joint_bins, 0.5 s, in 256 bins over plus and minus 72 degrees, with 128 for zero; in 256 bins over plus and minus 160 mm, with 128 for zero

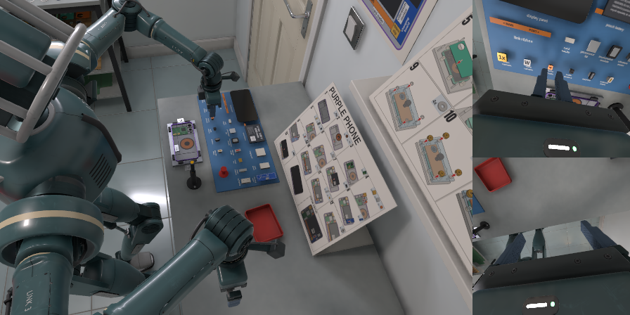R joints -13 124 21 119 -58 78 -144, 358 -320 282, 0 0 -100, 0 -100 0, 110. L joints 83 61 -101 102 -96 75 -139, 441 310 54, -1 0 -100, -1 -100 0, 17. Torso joints 393. Base. Camera 302 -531 1004, 16 55 -82, 97 -22 4

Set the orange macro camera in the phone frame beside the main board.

128 128 128 128 128 128 128 255 128 128 128 128 128 128 128 38 128 128 128 128
